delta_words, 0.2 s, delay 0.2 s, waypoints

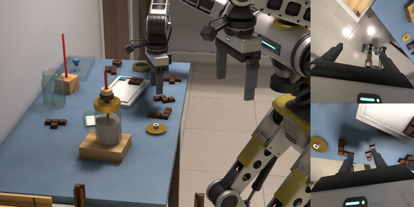R 3 692 1481, -1 100 0, -27 0 96, 55. L 173 466 1011, 0 100 0, -38 0 92, 110. Base. Camera 762, 0 45 89, 100 0 0

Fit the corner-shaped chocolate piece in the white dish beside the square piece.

R right 32 down 32 near 65 cw 29 L right 0 tipaway 0 B501500500
